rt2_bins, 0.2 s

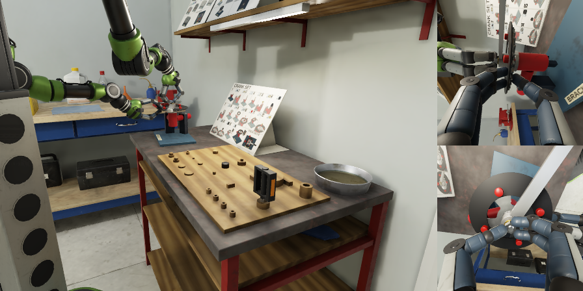R 669 -94 1029, 1 0 -100, -86 52 -1, 7, tips 0 -13 128, 12 10 130, -12 12 130. L 623 -44 1005, 80 -59 -9, -7 5 -100, 4, tips 0 10 145, 12 -11 146, -12 -11 146. Base. Camera -504 -705 1223, 91 29 -30, 31 -95 1

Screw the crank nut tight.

0 128 128 128 128 128 42 255 128 128 128 128 127 128 128 128 128 128 128 128 128 128 128 255 128 128 128 128 128 128 128 128 128 128 128 128
